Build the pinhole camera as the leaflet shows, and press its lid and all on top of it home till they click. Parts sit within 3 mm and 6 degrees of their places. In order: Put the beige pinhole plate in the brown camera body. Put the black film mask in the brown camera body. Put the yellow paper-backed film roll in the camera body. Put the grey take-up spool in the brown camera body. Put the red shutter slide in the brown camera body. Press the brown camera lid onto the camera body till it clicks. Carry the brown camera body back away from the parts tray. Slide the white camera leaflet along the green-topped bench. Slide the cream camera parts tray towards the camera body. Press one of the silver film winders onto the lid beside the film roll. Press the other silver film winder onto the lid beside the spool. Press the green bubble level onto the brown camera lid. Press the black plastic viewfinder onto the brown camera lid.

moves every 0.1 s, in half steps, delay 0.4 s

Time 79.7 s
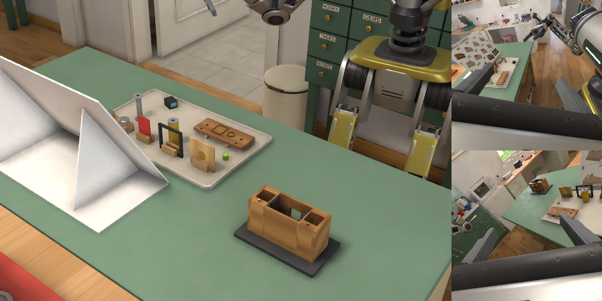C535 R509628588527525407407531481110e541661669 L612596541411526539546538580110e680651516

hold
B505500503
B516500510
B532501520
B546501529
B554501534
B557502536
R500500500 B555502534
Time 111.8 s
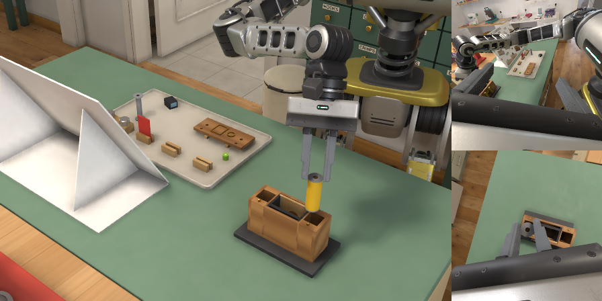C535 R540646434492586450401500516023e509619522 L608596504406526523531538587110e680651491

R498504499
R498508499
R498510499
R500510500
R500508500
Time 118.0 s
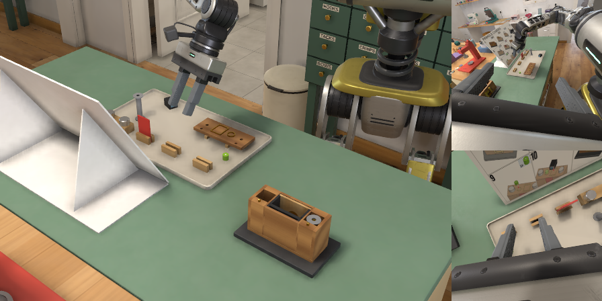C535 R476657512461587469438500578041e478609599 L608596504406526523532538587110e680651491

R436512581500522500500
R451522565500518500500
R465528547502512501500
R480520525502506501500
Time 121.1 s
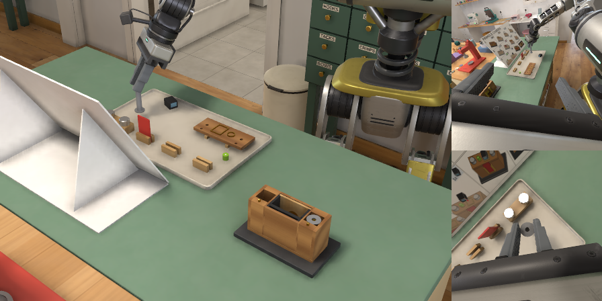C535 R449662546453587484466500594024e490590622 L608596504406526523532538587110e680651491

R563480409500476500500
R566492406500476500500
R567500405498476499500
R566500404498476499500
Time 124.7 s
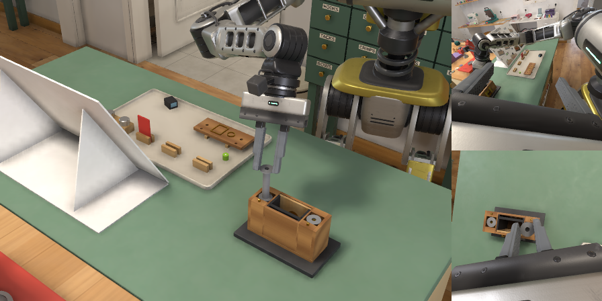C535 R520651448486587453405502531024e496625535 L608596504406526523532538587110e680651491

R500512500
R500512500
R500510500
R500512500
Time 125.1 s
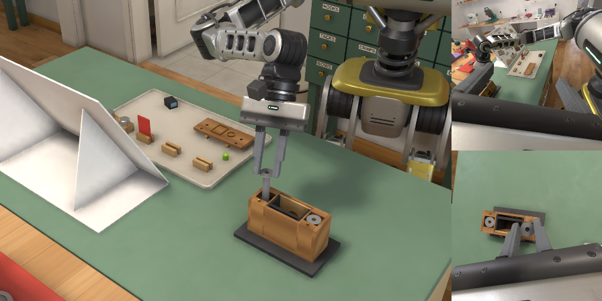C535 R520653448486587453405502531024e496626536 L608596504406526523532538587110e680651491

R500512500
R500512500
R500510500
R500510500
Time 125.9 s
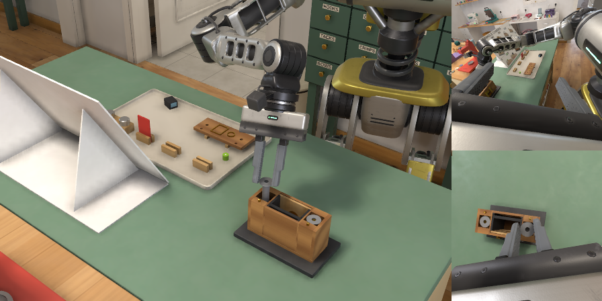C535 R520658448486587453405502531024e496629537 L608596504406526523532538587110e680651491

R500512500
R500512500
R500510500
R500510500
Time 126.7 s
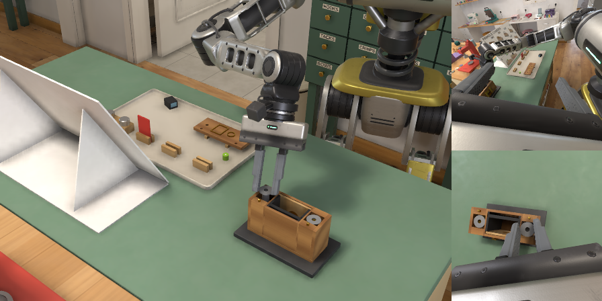C535 R520663448486587453405502531024e497631538 L608596504406526523532538587110e680651491

hold
R500500500500500500511
hold
R500500500
hold
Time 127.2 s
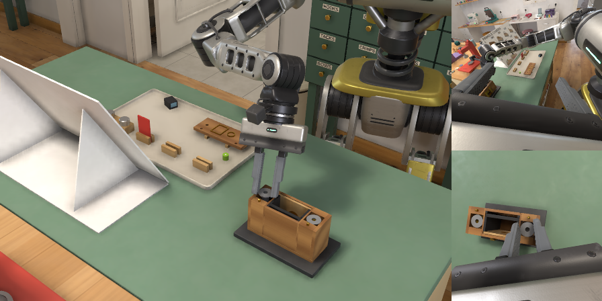C535 R520664448486587453405502531024e497631538 L608596504406526523532538587110e680651491

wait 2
R493476510500502500516
R480456524
R459458546500506500500
R441478568500510500500
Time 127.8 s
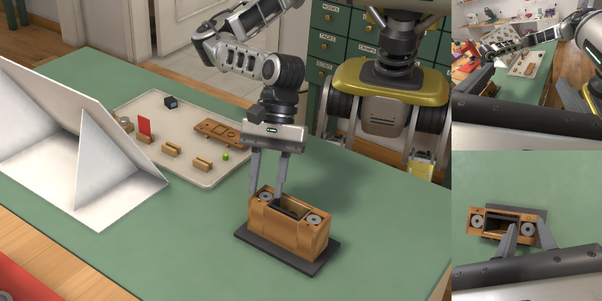C535 R520664448486587453405502531035e497631538 L608596504406526523532538587110e680651491

R430492578500510500500
R429498582500510500500
R429502582502510501500
R429504582502512501500
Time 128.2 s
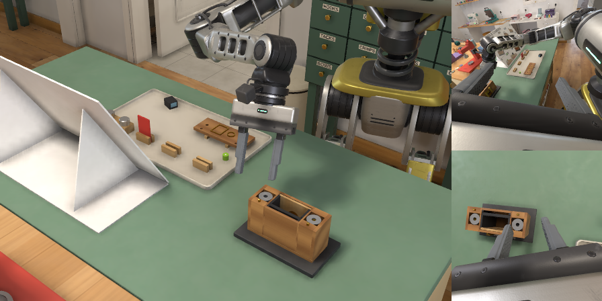C535 R514657455484587453406501534051e493629542 L608596504406526523532538587110e680651491

R430502580502512501500
R430502580500510500500
R430502580501510498500
R430502580503510499500
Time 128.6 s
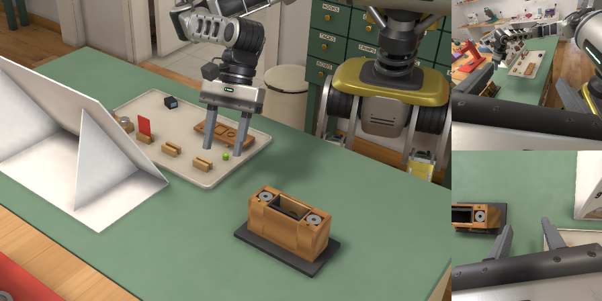C535 R498657473481587455409501541051e483627560 L608596504406526523532538587110e680651491

R431502581502510501500
R431502581502512501500
R430502580500512500500
R430504578500510500500
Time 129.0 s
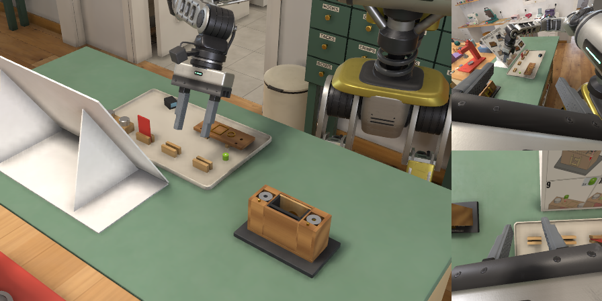C535 R483657490477587456412501548051e478621581 L608596504406526523532538587110e680651491

R434508576500510500500
R441514568502510501500
R453522554502508501500
R465528540
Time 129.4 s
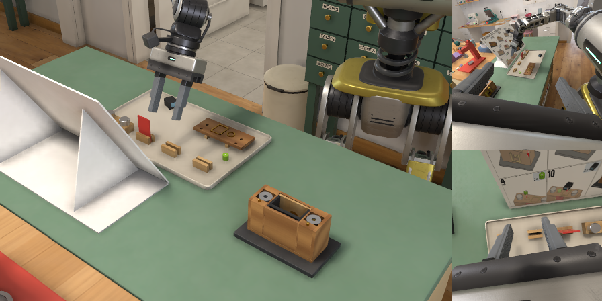C535 R468658507473587459417501555051e479608600 L608596504406526523532538587110e680651491

R481520522500502500500
hold
hold
hold
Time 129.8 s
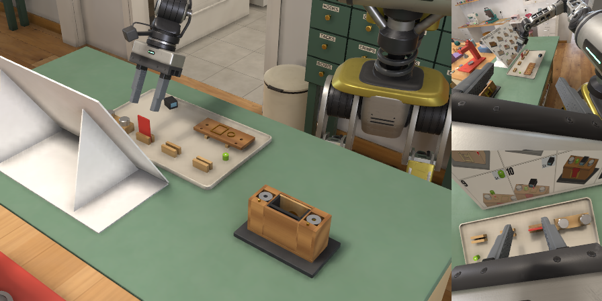C535 R457661520471587461420500560051e483597611 L608596504406526523532538587110e680651491

R500500500
R500502500
R500512500
R500524500
R500526500
R500524500
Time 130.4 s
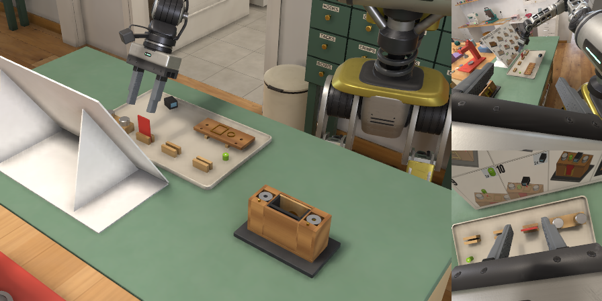C535 R455663522470587461420500561051e483595612 L608596504406526523532538587110e680651491

R500520500
R500518500
R500510500
hold
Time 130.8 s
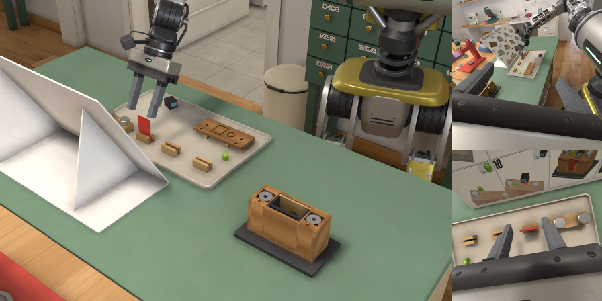C535 R455667522471587461420500561051e483596611 L608596504406526523532538587110e680651491

hold
R500500500500500500460
R500500500500500500460
R500500500500500500466
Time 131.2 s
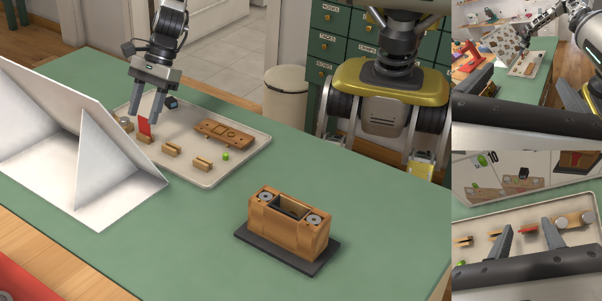C535 R455670522471587461420500561051e482597610 L608596504406526523532538587110e680651491

hold
hold
hold
R500482500
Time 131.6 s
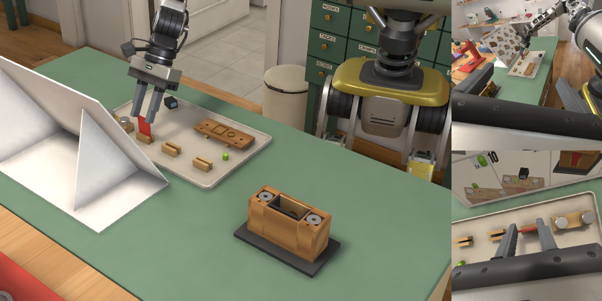C535 R455670522470587461420500561034e482597610 L608596504406526523532538587110e680651491

R500462500
R500452500e506494510
R501452498e505500512
R507438492
R518424483
R538426464
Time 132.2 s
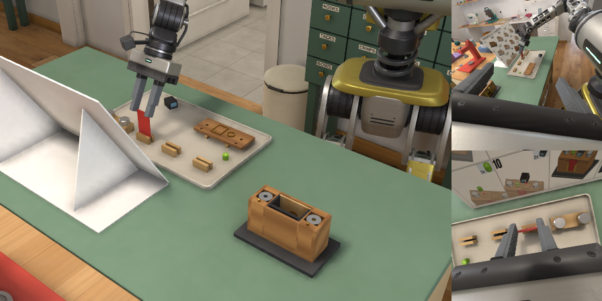C535 R455665522470587461420500561034e483596611 L608596504406526523532538587110e680651491

R556440446
R568462432
R574480426
R578492422
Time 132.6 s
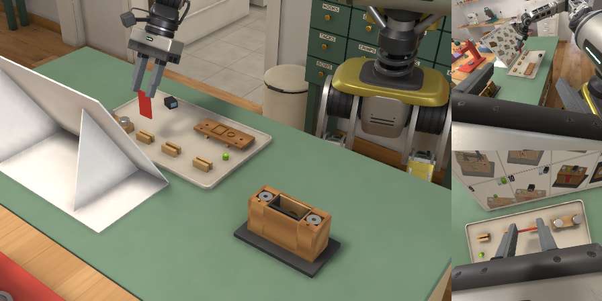C535 R458651519470587461421500561034e484596612 L608596504406526523532538587110e680651491

R578498422
R578498424
R577498424
R579500425
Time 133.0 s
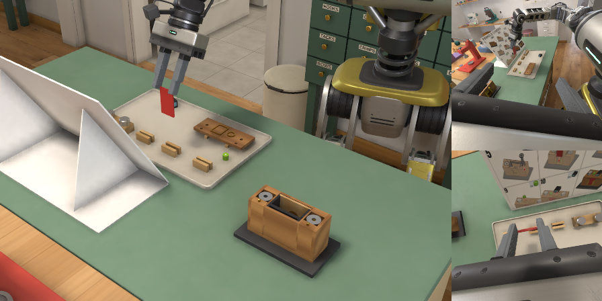C535 R473644505471587461420500561034e478608599 L608596504406526523532538587110e680651491

R580500423
R579500425
R579498425e538500400
R579498425e539480407
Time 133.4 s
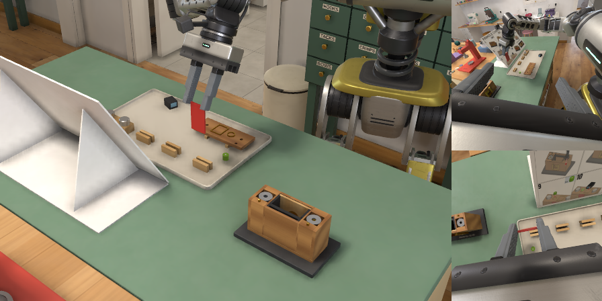C535 R490643489471587461421500561034e478621575 L608596504406526523531538587110e680651491

R579498425e546478411
R579500425e549474417
R577502425e552474424
R572506430e558486431
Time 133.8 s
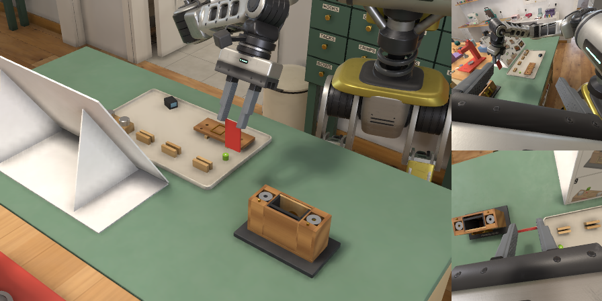C535 R507643472470587461421500561034e486625551 L608596504406526523531538587110e680651491

R566510436498500499500
R553522449
R537530465
R518522483
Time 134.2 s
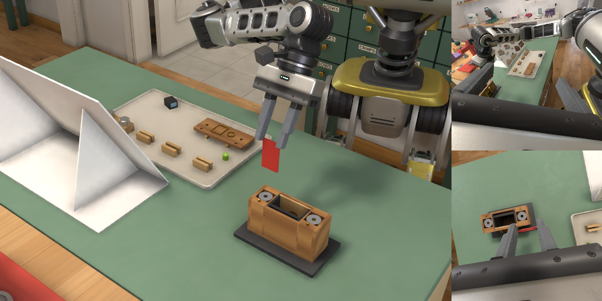C535 R523643457470587462421500561034e496619533 L608596504406526523531538587110e680651491

R506508494
hold
hold
hold
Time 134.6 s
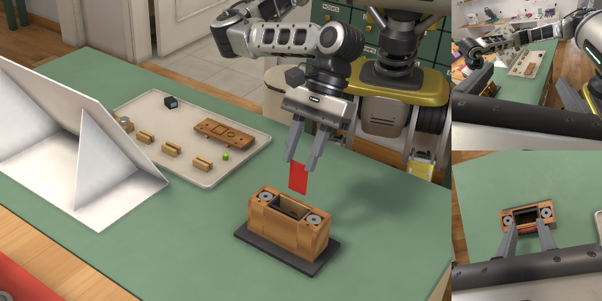C535 R534648447470587461421500561034e507620524 L608596504406526523532538587110e680651491

R500504500
R500508500
R500510500
R500508500
R500508500
R500508500
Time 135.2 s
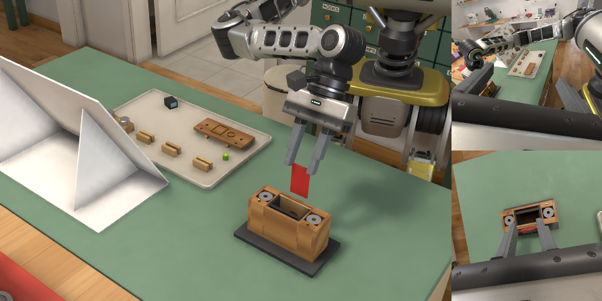C535 R534649447470587461421500561034e508620523 L608596504406526523532538587110e680651491

R500508500
R500510500
R500510500
R500510500500502500500
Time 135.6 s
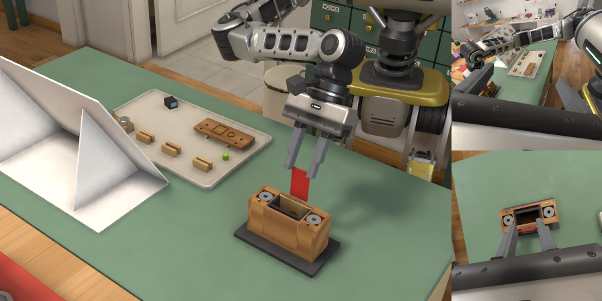C535 R534651447470587461421500561034e508621523 L608596504406526523532538587110e680651491

R500510500
R500512500
R500512500
R500512500
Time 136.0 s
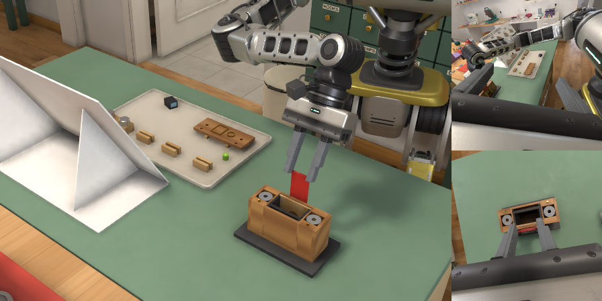C535 R534653447470587461421500561034e508622524 L608596504406526523532538587110e680651491

R500510500
R500512500
R500512500
R500512500
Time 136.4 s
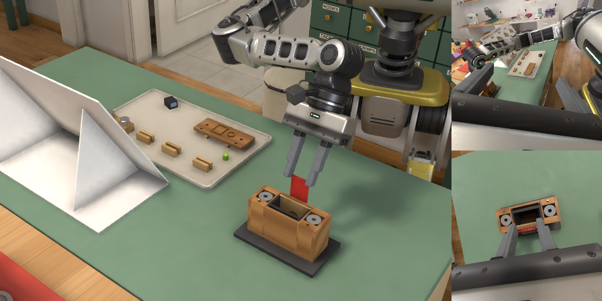C535 R534655447470587461421500562034e508623524 L608596504406526523532538587110e680651491

R500510500
R500510500
R500510500
R500512500
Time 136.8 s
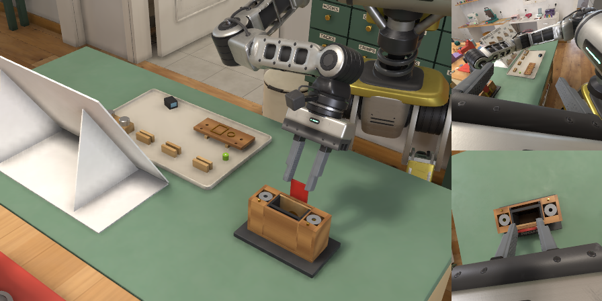C535 R534657447470587461421500562034e508624524 L608596504406526523532538587110e680651491

R500512500
R500512500
R500512500
R500512500
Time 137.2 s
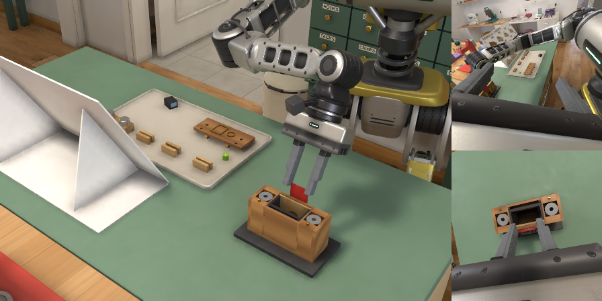C535 R534660447470587461421500562034e508625525 L608596504406526523532538587110e680651491

R500512500
R500510500
hold
hold
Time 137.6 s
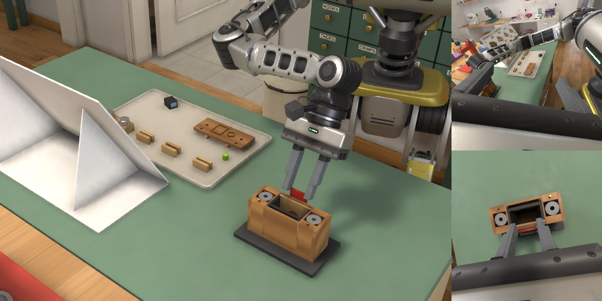C535 R534662446470587461421500562034e508627525 L608596504406526523532538587110e680651491

R500500500
hold
R500500500500500500511
hold
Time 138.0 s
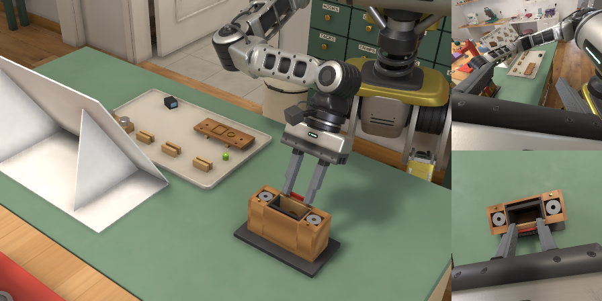C535 R534664446470587461421500562034e508627525 L608596504406526523532538587110e680651491

hold
hold
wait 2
R497474505501502498525
R493450512501506498500
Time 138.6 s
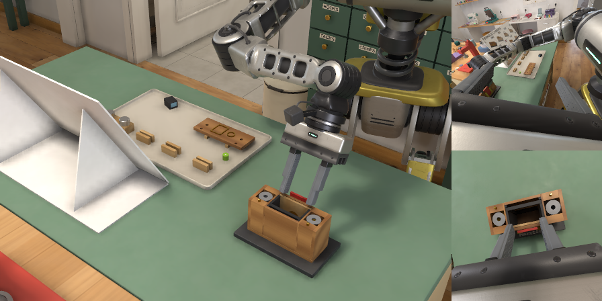C535 R534664446470587461421500562045e508627525 L608596504406526523532538587110e680651491

R484456534501516494500
R474480556501528489500
R467498569502534488500e460500535
R467508571502536488500e459494537
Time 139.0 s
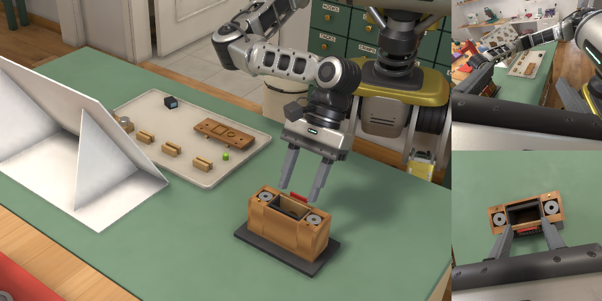C535 R533661447470587462422501562065e508627525 L608596504406526523532538587110e680651491

R467512571503538486500e457490543
R468516572503538486500e457490545
R467514571502536488500e459486546
R468514572505536487500e463490548
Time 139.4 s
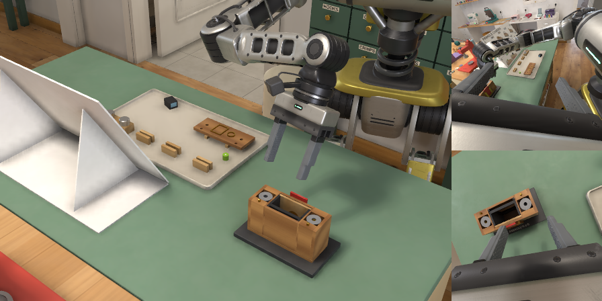C535 R528657459470590468436506577070e502625530 L608596504406526523532538587110e680651491

R468512572503536486500e464494553
R469514570503536486500e471506555
R469514570502536488500e470504559
R469514570502536488500e473502563
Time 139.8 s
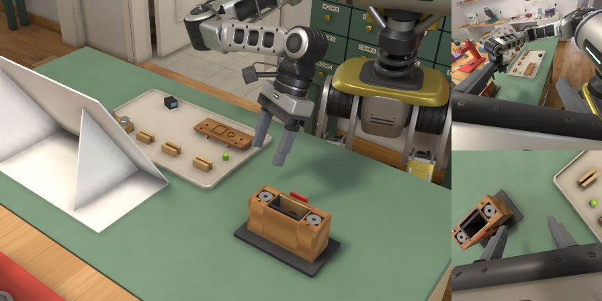C535 R521660474471593478460510591070e492623539 L608596504406526523532538587110e680651491

R469512570503536486500
R469512570503536486500
R469514570502536488500
R469512570502536488500
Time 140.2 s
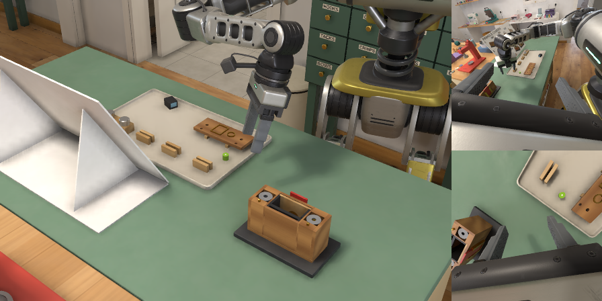C535 R514662489476596486487511598070e485623551 L608596504406526523532538587110e680651491

R469512570503536486500
R470512568503534486500
R471512566502534488500
R471514566502536488500
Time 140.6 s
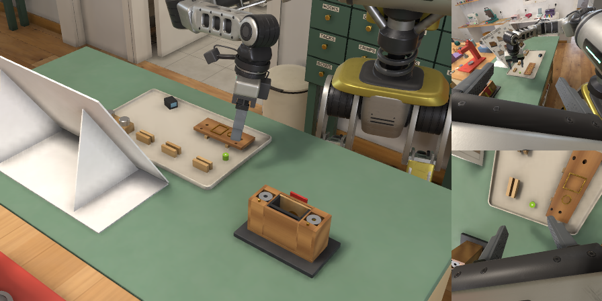C535 R508665504483598493514510598070e480622567 L608596504406526523532538587110e680651492

R472516564502534488500
R475520559502530488500
R479528548503526490500
R485534537502520492500
